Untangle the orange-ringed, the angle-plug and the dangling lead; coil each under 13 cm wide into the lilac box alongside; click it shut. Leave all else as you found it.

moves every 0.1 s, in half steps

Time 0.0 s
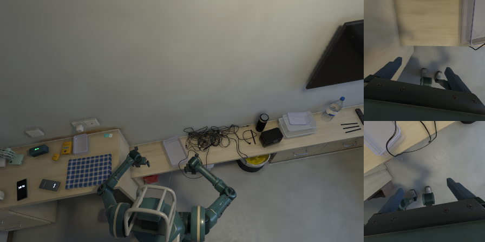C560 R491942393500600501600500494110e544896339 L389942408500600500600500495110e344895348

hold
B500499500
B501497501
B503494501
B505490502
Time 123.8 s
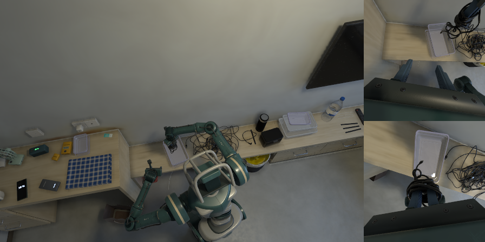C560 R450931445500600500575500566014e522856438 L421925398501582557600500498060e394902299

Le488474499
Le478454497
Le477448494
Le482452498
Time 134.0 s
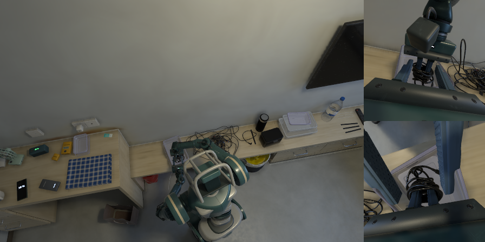C560 R455992445500600500401500488014e517897427 L455976439488513598599500512057e435938322

L496508542
L496508544
L496506540
L498504526
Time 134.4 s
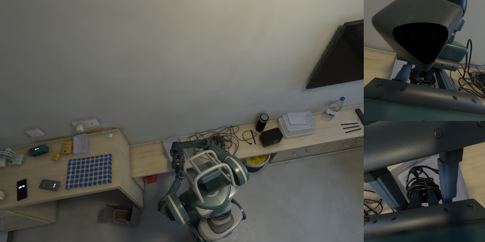C560 R455992445500600500401500488014e517897427 L455978447488514598599500512057e438937331

hold
hold
L499500498500500500492
hold
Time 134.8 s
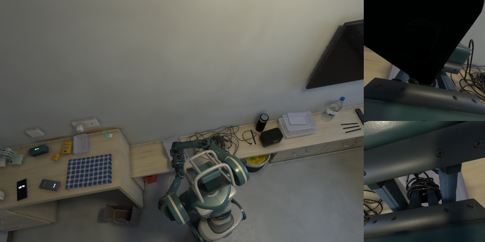C560 R455992445500600500401500488014e517897427 L454978449488514598599500512057e438937332

L500500500
hold
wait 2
R500498500
R500492500
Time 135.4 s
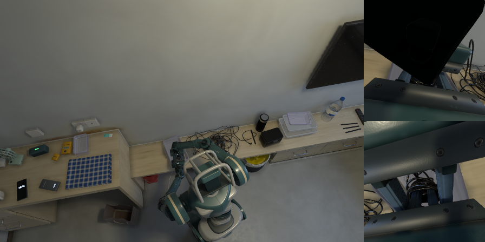C560 R455992445500600500401500488014e517897427 L454978449488514598599500512049e438937332

R500488500
R500486500
R500488500
R500486500
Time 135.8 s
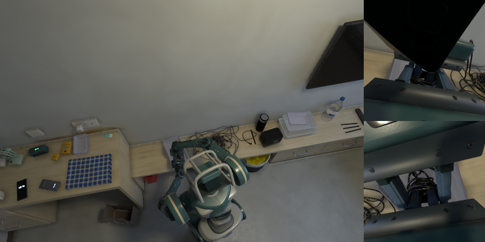C560 R456990445500600500401500488014e517895429 L455977449488514598599500512049e438937332

R498486500e500484508
R498484500
R496480499
R496478499
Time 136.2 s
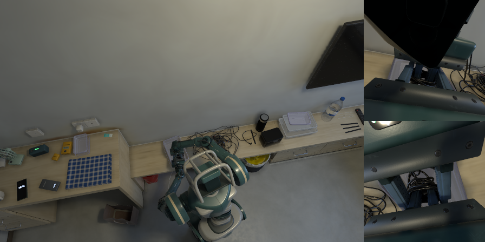C560 R456988445501600500401501489014e517894430 L455976450488513598599501512049e438937332

R496478499
R494476499
R494474499
R492470498
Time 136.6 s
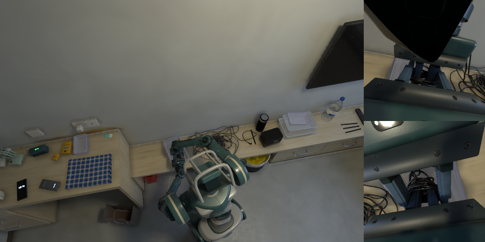C560 R456987445501600500401501489014e518893431 L455975450488512598599501512049e438937331

R492468498
R492468498
R492466498
R490466498
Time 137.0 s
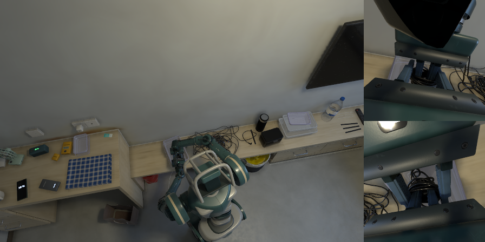C560 R457985445501600500401501489014e519891432 L455974450488511599599501512051e438937331

R490464498
R490462498
R488458497
R500502500500500500500 L500502500500500500500
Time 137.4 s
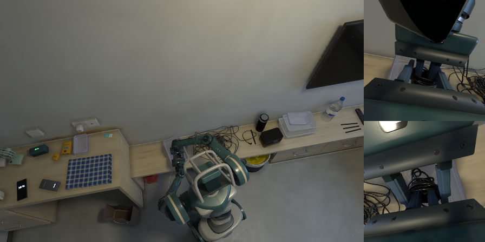C560 R457984445502600500401502489014e519890432 L455973450488510599599500512051e438937331

hold
hold
hold
hold
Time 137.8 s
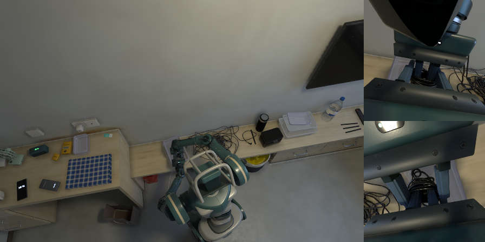C560 R457984445502600500401502489014e519891432 L455973450488510599599501512049e438937332

hold
R500498500500500500493
R500498500500500500493
R500498500500500502493
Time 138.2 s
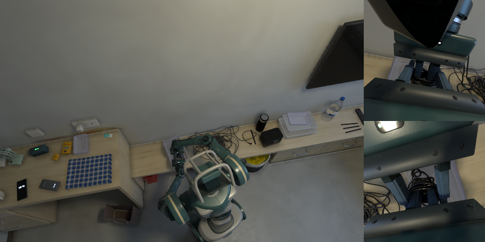C560 R457984445502600500401502489014e519891432 L455973450488510599599501512048e438937332

hold
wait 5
R500494500 L499508498498500500500
R500490500 L497512497
R498486500 L497516497496500499500
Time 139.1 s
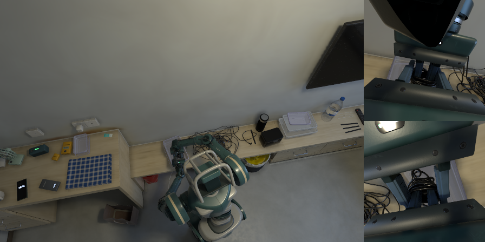C560 R457984445502600500401502489014e519891432 L456973450488510599599501512048e438937332

R498482500 L495520497
R496478499 L495524497495500497500
R497474497500498502500 L495528497
R495470497 L493532496
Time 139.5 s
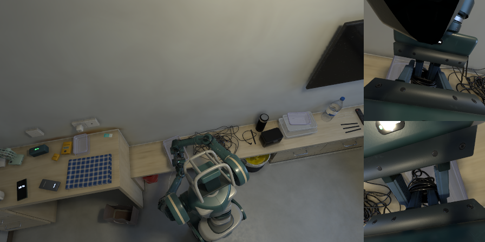C560 R458984446503600500401503490014e519891432 L456973451488510599599500512049e438937332

R493468496 L491536494492500498500
R500500500500500500500 L500500500500500500500
hold
hold
